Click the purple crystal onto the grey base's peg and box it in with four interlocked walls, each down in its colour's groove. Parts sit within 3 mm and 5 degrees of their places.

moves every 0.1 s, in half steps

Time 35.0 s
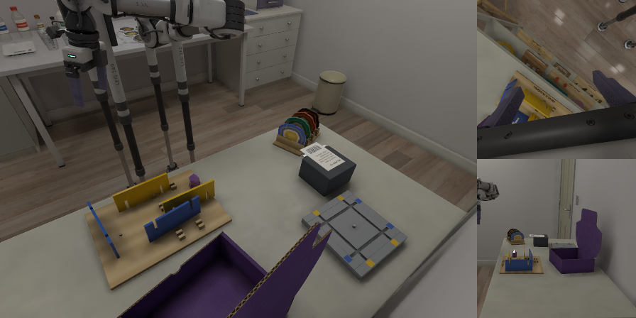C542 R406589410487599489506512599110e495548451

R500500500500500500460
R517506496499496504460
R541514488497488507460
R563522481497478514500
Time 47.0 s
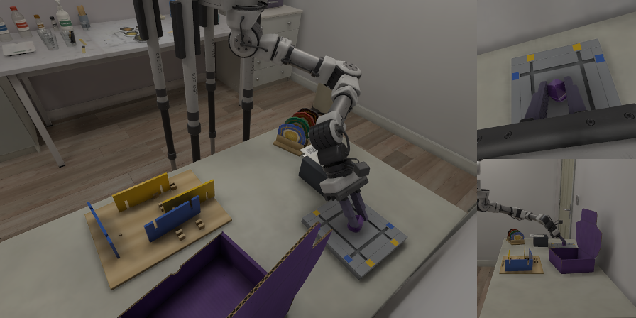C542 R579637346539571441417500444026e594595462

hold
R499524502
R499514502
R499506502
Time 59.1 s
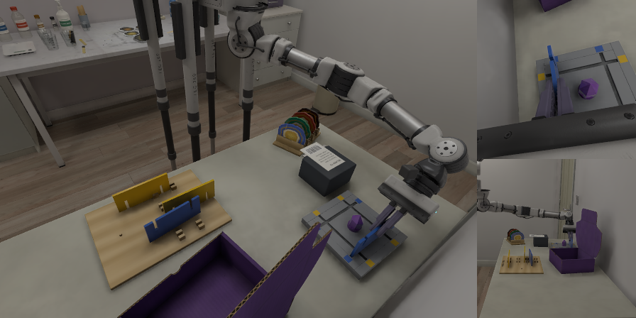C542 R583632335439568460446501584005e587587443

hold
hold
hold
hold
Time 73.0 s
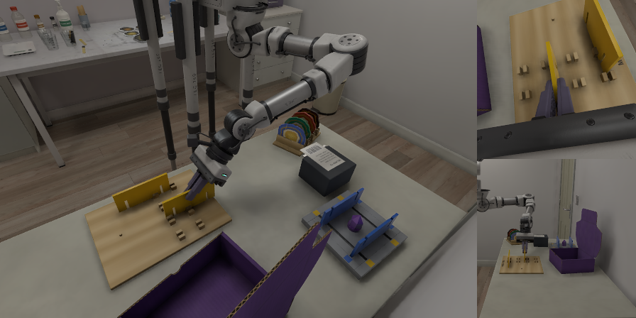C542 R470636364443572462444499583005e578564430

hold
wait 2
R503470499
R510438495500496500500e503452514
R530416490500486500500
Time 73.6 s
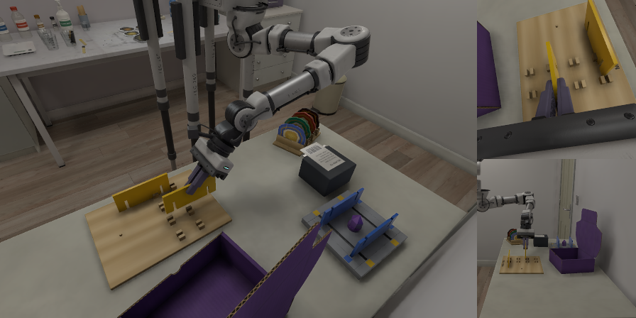C542 R471629363443573461443499582005e578559431

R551412485500478500500
R570424479500470500500
R582442475500464500500
R586460475498462499500
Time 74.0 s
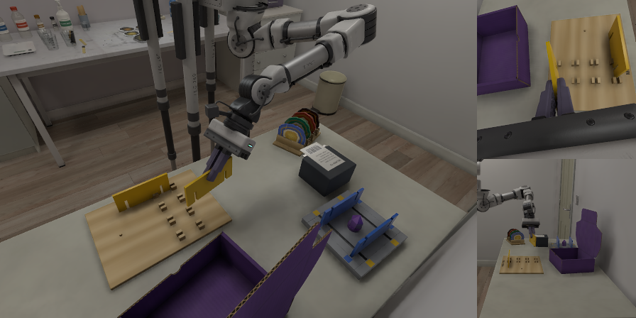C542 R488612358454573449425499566005e583548441

R584474476498462499500
R582482475500462500500e523508534
R584486476500462500500e523520530
R583490478500460500500
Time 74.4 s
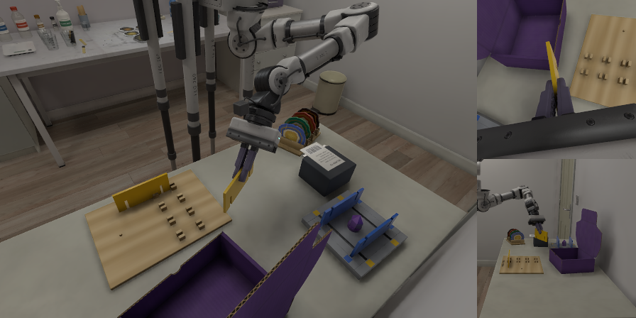C542 R505609353471573438409499542005e587548449

R582494480500460500500
R581496479498462499500
R582498480498462499500
R581500479500462500500
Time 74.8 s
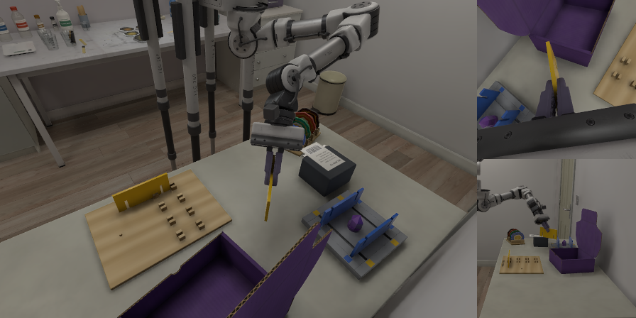C542 R523608349490572432401500514005e589549454

R581500479500462500500
R582500480501462498500e499494502
R584502482501462498500e498496499
R584502482500462500500e497498497
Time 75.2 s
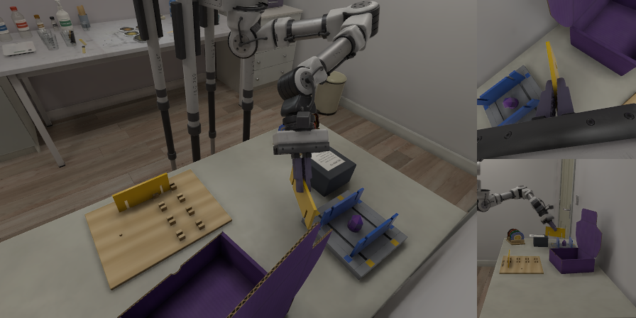C542 R541608344509573432401500486005e590549454

R584504482498460499500e498500495
R585504483498462499500
R585506483500462500500
R581510484500464500500
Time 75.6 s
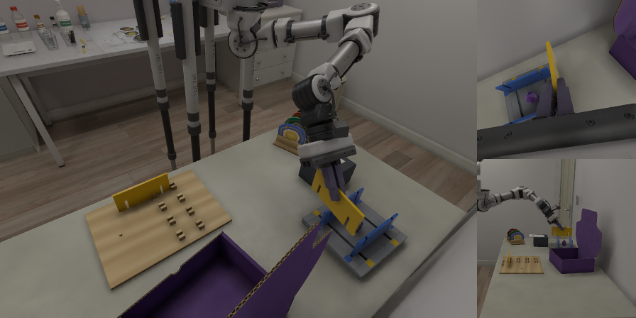C542 R557609341526573436408500462005e590549453

R570512486500470500500
R551518489501478498500
R534520494501486498500
R516512497498492499500
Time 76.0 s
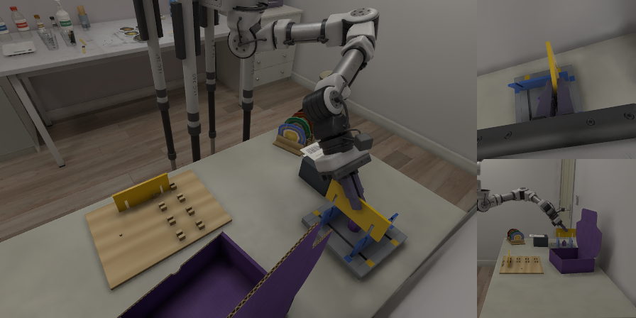C542 R569613338538572442416500446005e589552451

R504504500
R499500502500500500500
hold
R500502500
R500512500
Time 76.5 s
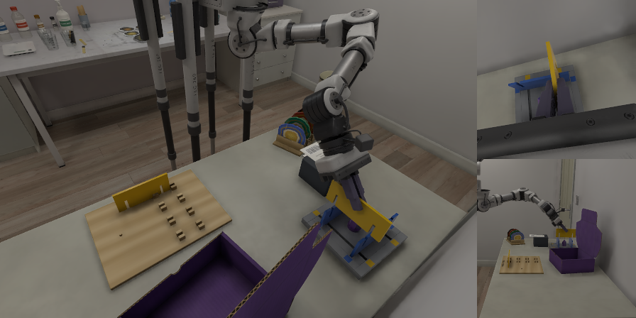C542 R569614339538572442416500445005e589553451

R501522503501502503500
R499524502
R499520502
R500522500e500508496
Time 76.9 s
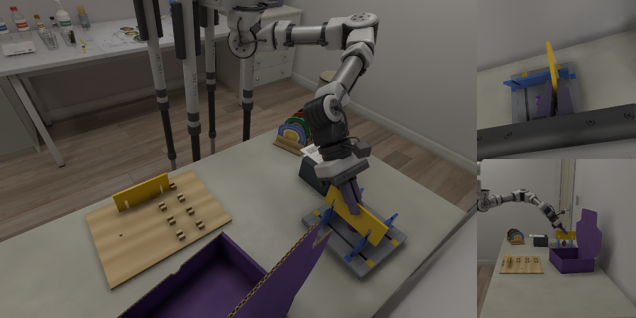C542 R569618339537573442416499446005e590555450

R500530500e498510493
R500538500
R500542500
R500540500
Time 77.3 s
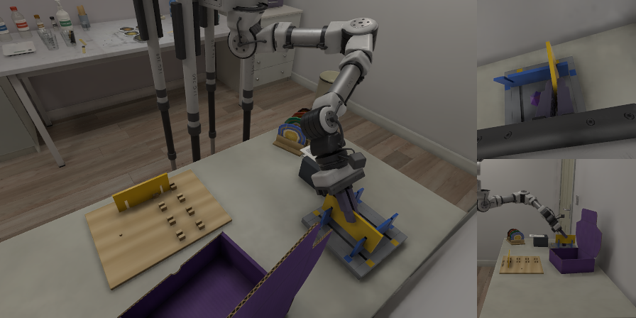C542 R569626339537573442416499446005e590559449

R500534500
R500524500
R499516502
R500512500
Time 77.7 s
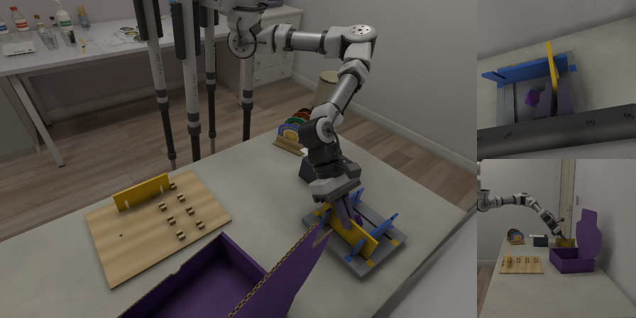C542 R569632339536573442416499446005e590563449

R500510500
R500510500
R500508500
R500506500
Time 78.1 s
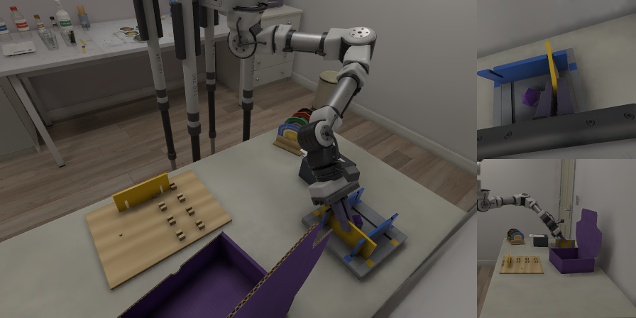C542 R569634339537573442416499446005e590564448

hold
hold
R500502500500500500512
hold
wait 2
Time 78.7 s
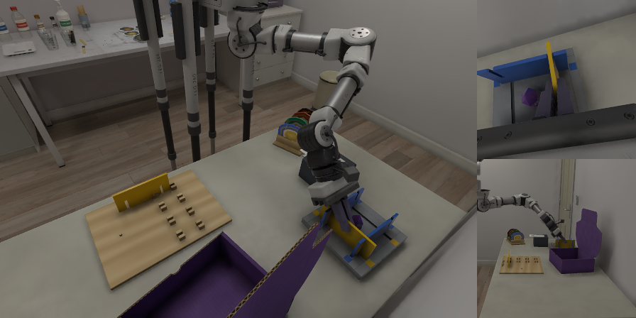C542 R569634339537573442416499446005e590564448

hold
hold
R497484501500500500515
R493456502500502500500e498464506
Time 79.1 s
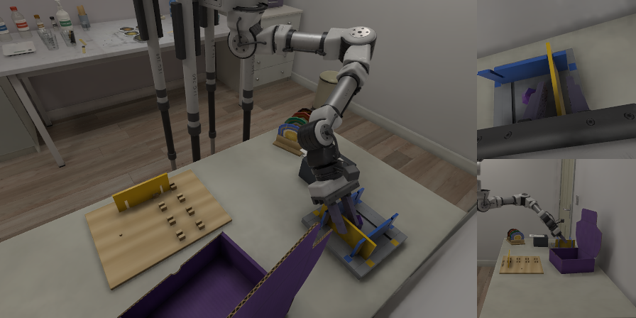C542 R569632339536573442416499446032e590564448

R474434507500508500500e498454510
R446424514500518500500e500452517
R421434522500528500500e499456519
R405450526500534500500
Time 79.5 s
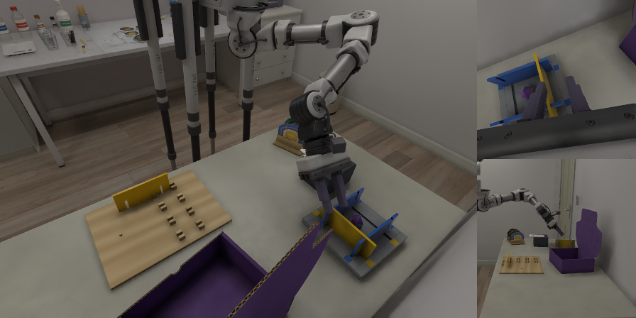C542 R556618343527573437408499460032e590554452

R398466528500536500500
R396476527500538500500
R398484528500538500500e496484500
R399492530500538500500e495488496
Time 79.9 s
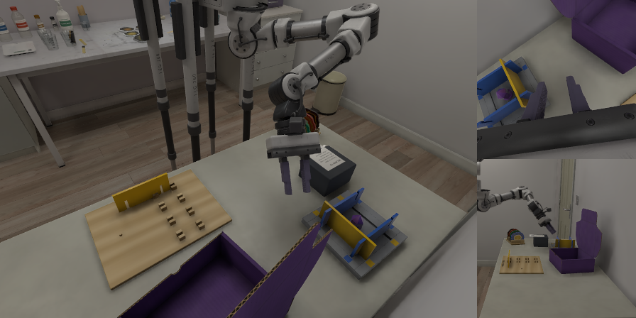C542 R534613349509573432401500486032e589550453

R397494529500538500500e495494492
R398498528499538502500e492500486
R399500528499538502500e489498483
R401500529500538500500
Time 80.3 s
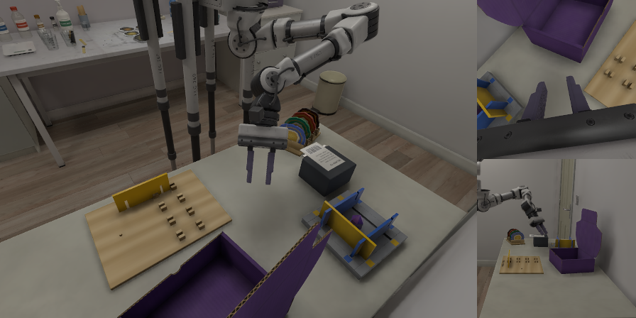C542 R512612355490572432401499514032e588549450

R401500531500538500500
R401500531502538501500
R401500531501538503500e482498470
R400502533499538502500e479496466
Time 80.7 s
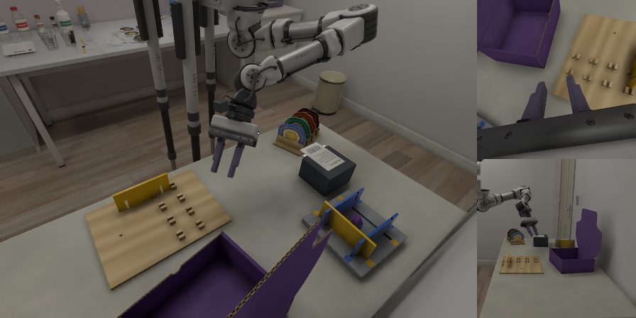C542 R491612362471572438409499542032e585548444

R399504535500538500500e474498460
R397504534500538500500e469500456
R397504534500538500500e465502452
R397506536500538500500e461502451
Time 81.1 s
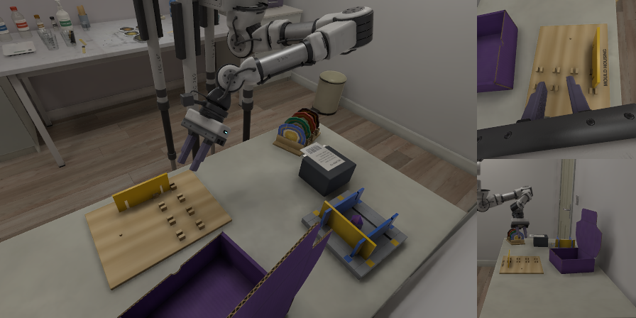C542 R469613370455572448424499565032e578548435

R401510535499536502500e456502451
R409514532499532502500e456510451
R429518524500526500500e462514458
R452524518500516500500e477520470
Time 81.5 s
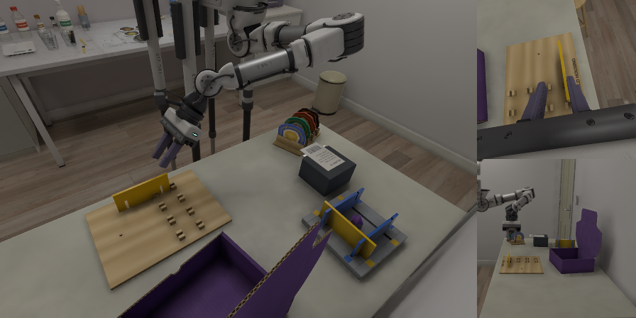C542 R453616375445572458439499579032e569550425

R475520510500508500500e486516482
R490510503e492504493
hold
hold
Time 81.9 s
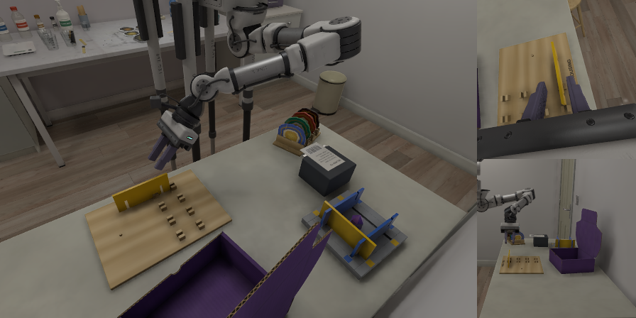C542 R449618377443572460442499581032e567552422

hold
R488518491500500500491
R477538483500502500500
R469550480
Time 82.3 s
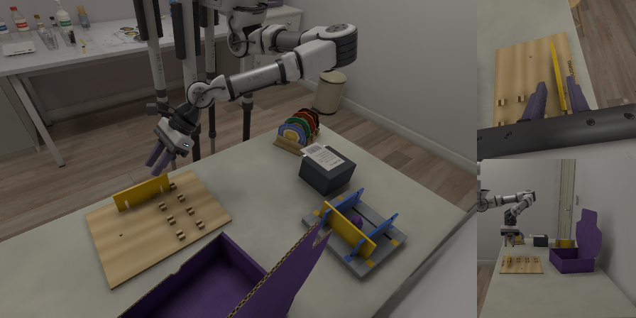C542 R446624374443572460442499582032e565555420

R468550477
R470546478
R473538481
R478532485
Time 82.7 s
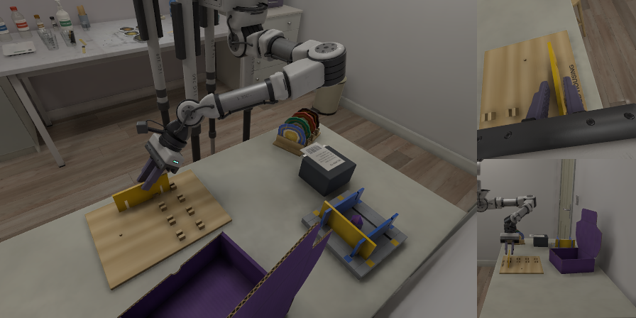C542 R440633370443572460442499582023e559565414

R483524487e482518487
R492514493e488506493
hold
hold
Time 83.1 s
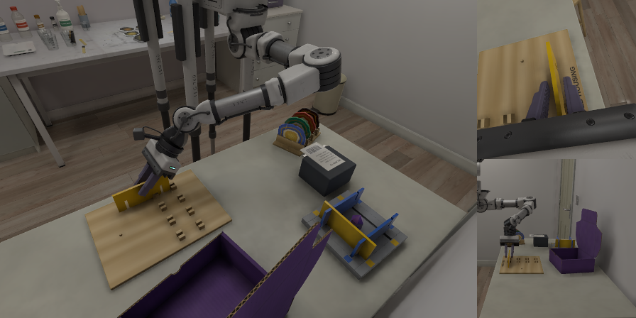C542 R438636369443572461442499582023e556567412

R500498500500500500477
hold
hold
hold
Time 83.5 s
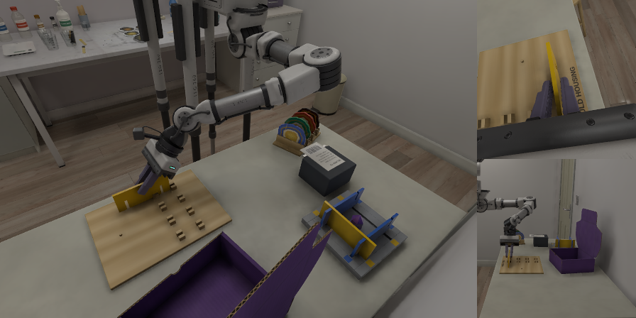C542 R438635369443572461442499582008e556567412

hold
hold
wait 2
R504470500
R511440498500498500500
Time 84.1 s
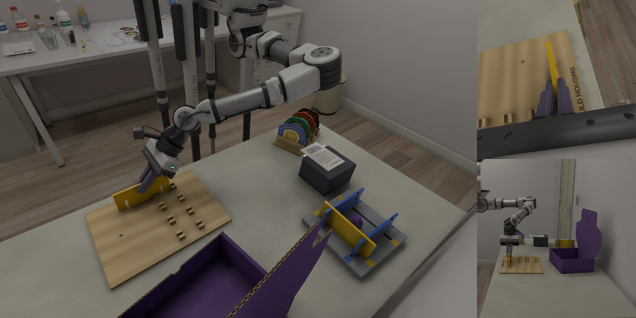C542 R438635369443572461442499582005e556565412

R529420496500492500500e521436525
R550414493500486500500e537436538
R572422491499480502500e549444551
R590440487499474502500e556452560
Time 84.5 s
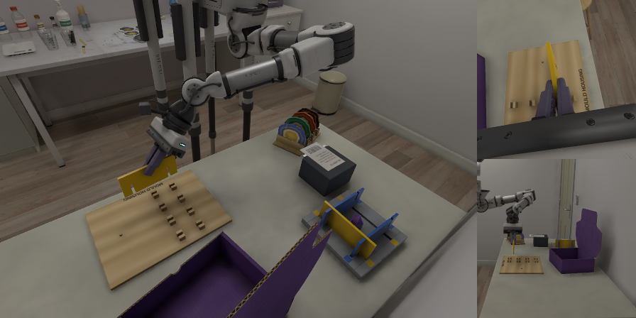C542 R449616367447572455435499576005e564552420

R601458487500472500500e558468562
R606468485500470500500e557476564
R610478486500468500500
R613486485500468500500
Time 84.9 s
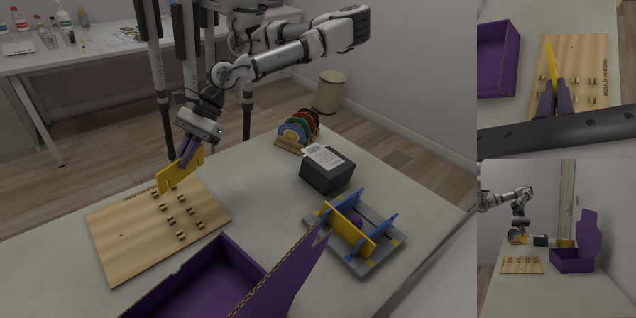C542 R471609364458572444420499559005e576547434

R613492485501466498500
R613496485500466500500e539492562
R614500488500466500500
R616500488500466500500
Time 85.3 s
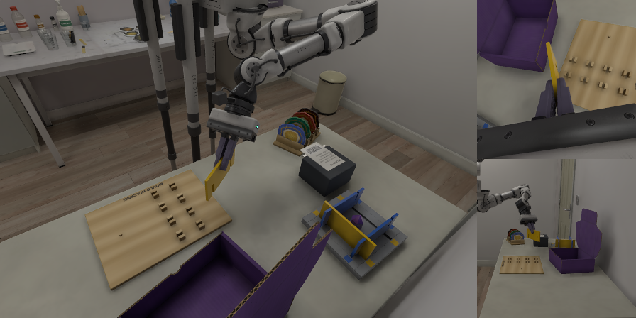C542 R492608362471572437409499541005e585546447

R615500486501466498500
R615500486501464498500e523496552
R614500488500464500500e516494547
R615500490500466500500e516498547
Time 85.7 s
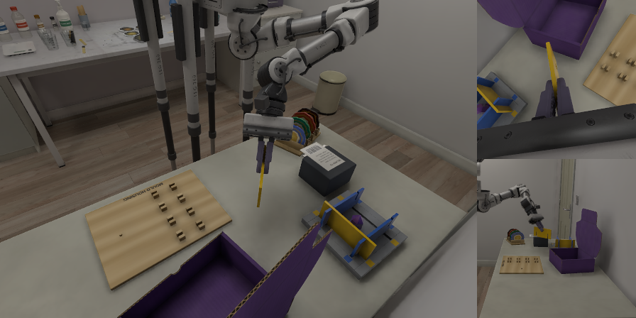C542 R517608359489572432401499516005e590545459

R615500490500466500500e514500542
R615500490498466499500e512502537
R613498489499466497500e508500529
R615500490501466498500e508502524
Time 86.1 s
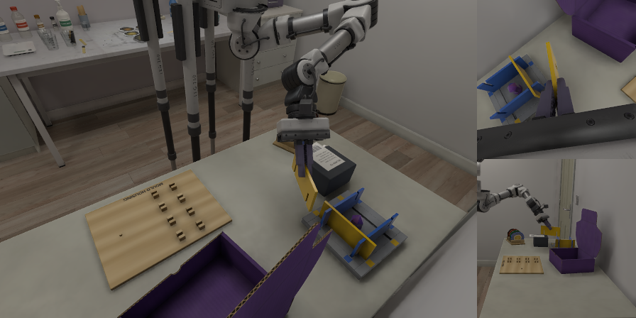C542 R542608356506572431400499490005e593546467

R615502490500466500500e505500521
R614504492500466500500
R612504491500468500500
R610506492500468500500
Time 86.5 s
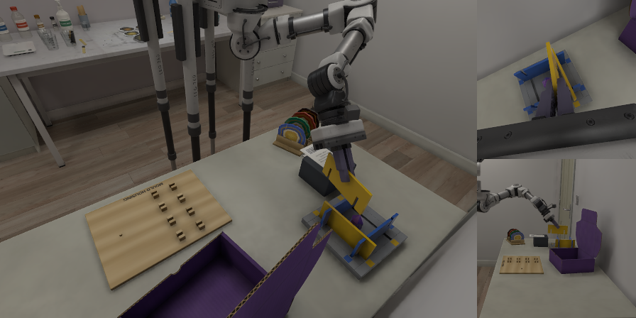C542 R569609354525572435407499463005e594547471

R601510493500472500500
R588514495501476498500
R562518496498482499500
R537520497498490499500
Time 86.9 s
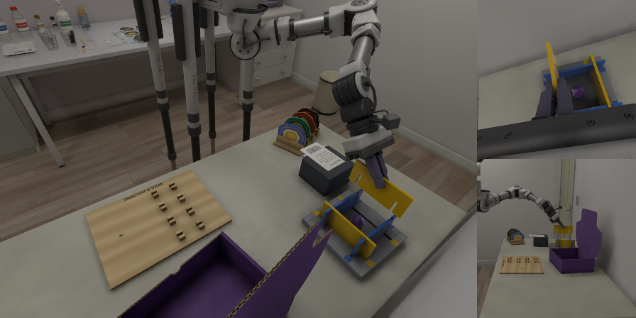C542 R587611353535572441414500448005e595550471

R518512498
R504504500500498500500
hold
hold
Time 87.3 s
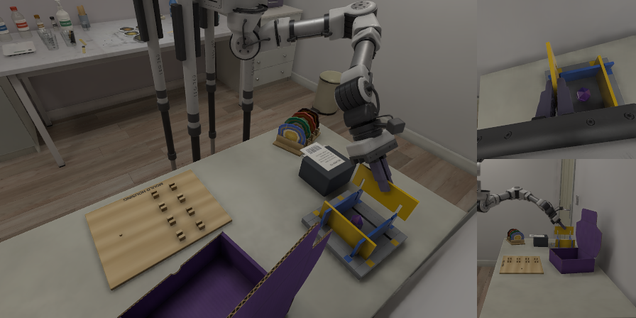C542 R590613352537572441416499445005e595551471

R498512499503500499500
R496524499e499504491
R498524499
R500518500
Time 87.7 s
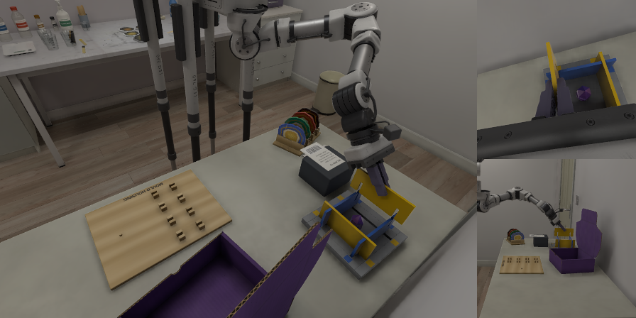C542 R590617352538572442416500445005e595552469

R499524502
R500532500
R498538499
R498540499
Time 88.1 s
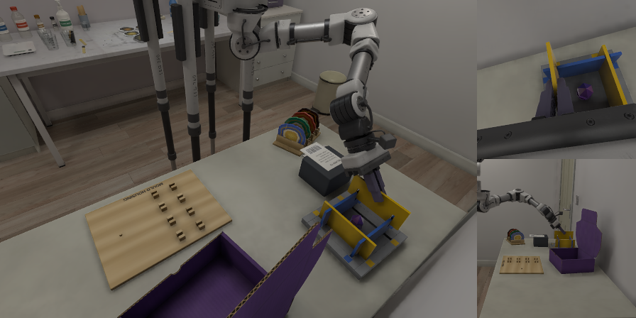C542 R590624352538572442416500445005e596557468

R500538500
R500534500
R500524500
R499516502
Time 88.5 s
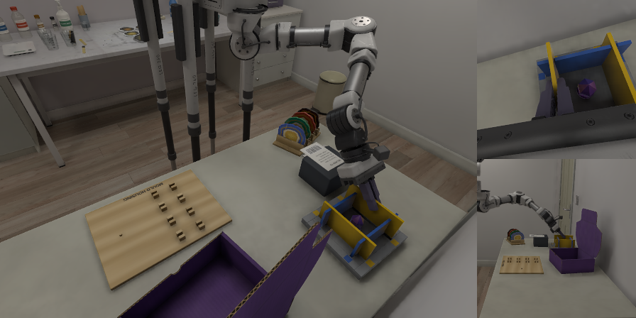C542 R589631352538572442416500445005e597562467

R500512500
R500510500e500502496
R500510500e499496497
R499508502e500500500
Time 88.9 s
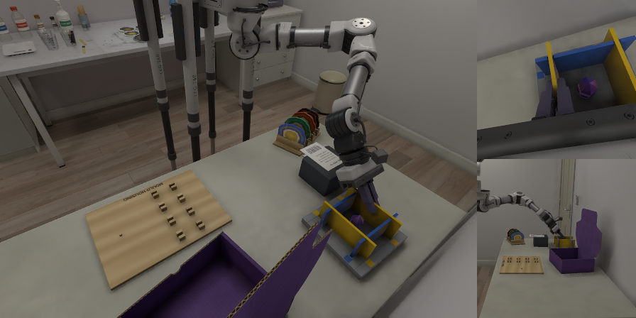C542 R590633352538572442416500446005e597562467

R499506502
hold
hold
R500502500500500500512
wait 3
